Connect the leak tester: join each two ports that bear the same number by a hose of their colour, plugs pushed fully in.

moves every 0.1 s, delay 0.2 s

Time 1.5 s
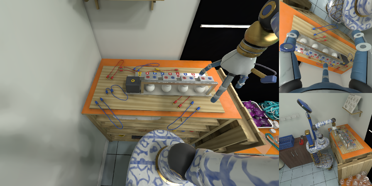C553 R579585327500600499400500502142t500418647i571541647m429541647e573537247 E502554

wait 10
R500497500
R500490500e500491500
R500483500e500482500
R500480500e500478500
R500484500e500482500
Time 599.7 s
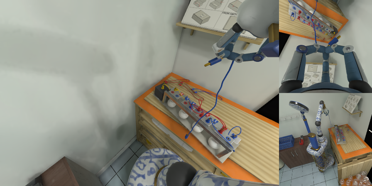C545 R557534323506593537433476571000t500494634i505504633m493505635e560537244 E497546

B503496419
B503497419
B502497420
R500499500 B502496421
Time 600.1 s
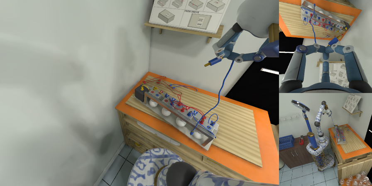C545 R557534323506593538433476571000t500494634i505504633m493505635e560537244 E497546

B502496424
B502497429
B502497434
B502497439
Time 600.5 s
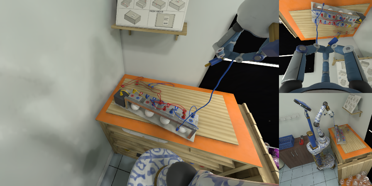C545 R557534323506593537433476571000t500494634i505504633m493505635e560537244 E497546

B502497445
B502498452
B501499460
B501499467
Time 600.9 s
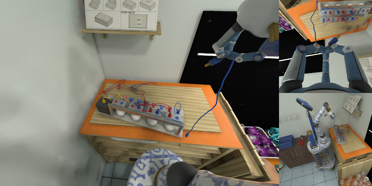C545 R557534323506593537433476571000t500494634i505504633m493505635e560537245 E497546

B501499476
B501499485
B500499494
hold
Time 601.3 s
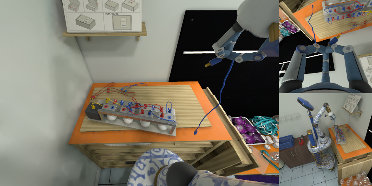C545 R557534323506593537433476571000t500494634i505504633m493505635e560537245 E497546

hold
hold
hold
hold
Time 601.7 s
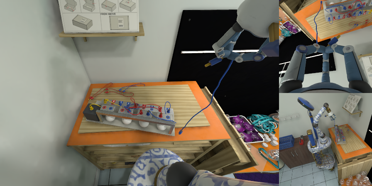C545 R557534323506593537433476571000t500494634i505504633m493505635e560537245 E497546

hold
hold
hold
hold
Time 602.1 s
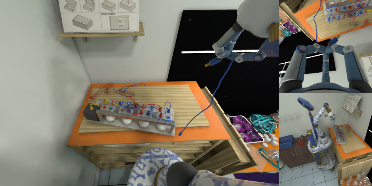C545 R557534323506593537433476571000t500494634i505504633m493505635e560537245 E497546

hold
hold
hold
hold
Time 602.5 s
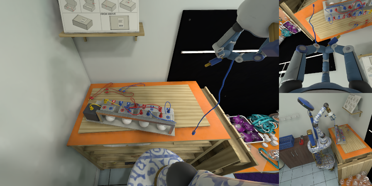C545 R557534323506593537433476571000t500494634i505504633m493505635e560537245 E497546

hold
hold
hold
hold
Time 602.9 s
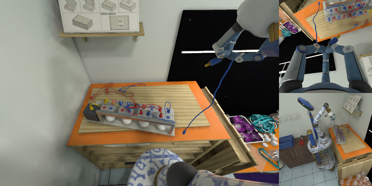C545 R557534323506593537433476571000t500494634i505504633m493505635e560537245 E497546

hold
hold
hold
hold
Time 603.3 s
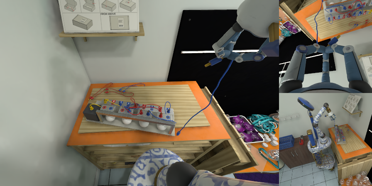C545 R557534323506593537433476571000t500494634i505504633m493505635e560537245 E497546

hold
hold
hold
hold
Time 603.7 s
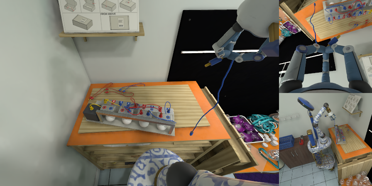C545 R557534323506593537433476571000t500494634i505504633m493505635e560537245 E497546

hold
hold
hold
hold
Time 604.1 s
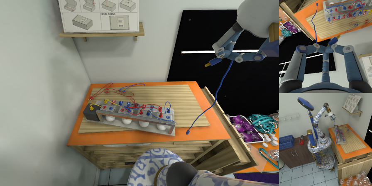C545 R557534323506593537433476571000t500494634i505504633m493505635e560537245 E497546

hold
hold
hold
hold
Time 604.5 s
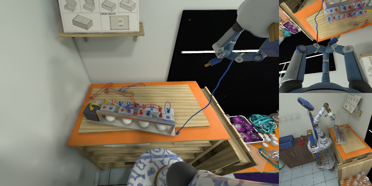C545 R557534323506593537433476571000t500494634i505504633m493505635e560537245 E497546

hold
hold
hold
hold
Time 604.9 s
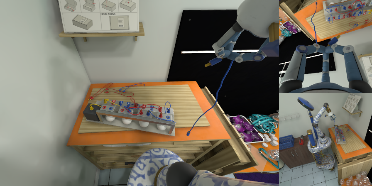C545 R557534323506593537433476571000t500494634i505504633m493505635e560537245 E497546

hold
hold
hold
hold
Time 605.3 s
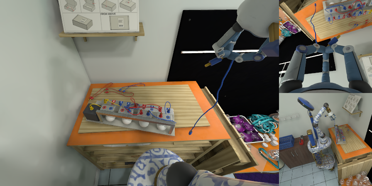C545 R557534323506593537433476571000t500494634i505504633m493505635e560537245 E497546

hold
hold
hold
hold
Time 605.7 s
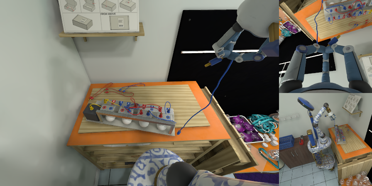C545 R557534323506593537433476571000t500494634i505504633m493505635e560537245 E497546

hold
hold
hold
hold
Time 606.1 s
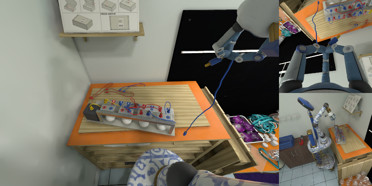C545 R557534323506593537433476571000t500494634i505504633m493505635e560537245 E497546

R506500506501499498500
R514500513502499496500
R524500523504498493500
R532501531506497490500
